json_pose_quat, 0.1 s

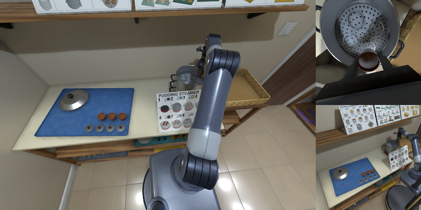R 647 -225 1047, 0 0 -100, 62 -79 0, 58. Base. Head -6 54. Camera 14 145 1593, 58 -6 -81, -10 -99 0
{"arm": {"position": [0.647, -0.225, 1.047], "rotation": [0.001, -0.946, -0.325, 0.000], "gripper": 0.058}, "base": [0.000, 0.000, 0.000], "head": [-0.101, 0.949]}

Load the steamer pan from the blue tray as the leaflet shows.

{"arm": {"position": [0.646, -0.224, 1.022], "gripper": 0.048}, "head": [-0.100, 0.949]}
